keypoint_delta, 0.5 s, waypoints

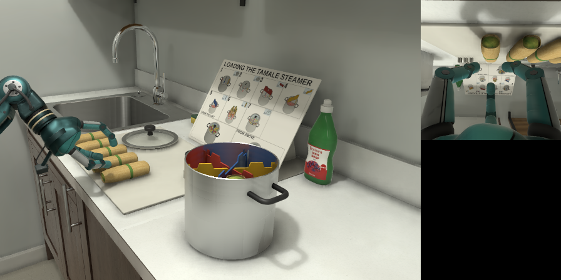R -257 361 855, 67 58 46, -26 -39 88, 47, tips 0 -32 152, 28 16 152, -27 16 153. Camera 449, 1 35 94, 100 -2 0

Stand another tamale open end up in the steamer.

R500556497501501499499495506t500500500i499500500m500500500
